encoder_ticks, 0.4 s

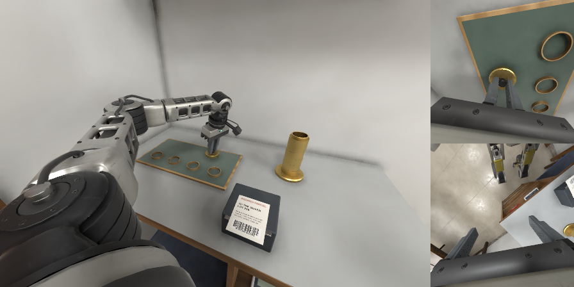R joints 123 41 -73 108 -51 115 -100, 306 -152 302, 0 0 -100, 0 100 0, 110. L joints 95 73 -96 81 -100 93 -75, 438 520 44, -3 20 -98, -99 -12 1, 17. Torso joints 389. Base. Head 52 29. Camera 97 71 388, 54 68 -49, 78 -62 0
3447,2510,1213,3274,1470,3358,913,110,3131,2878,961,2975,916,3106,1199,17,389,0,0,2048,2634,2381

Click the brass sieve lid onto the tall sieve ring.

3447,2510,1213,3274,1470,3358,913,110,3187,2809,1002,2974,930,3193,1172,9,389,0,0,2048,2633,2382
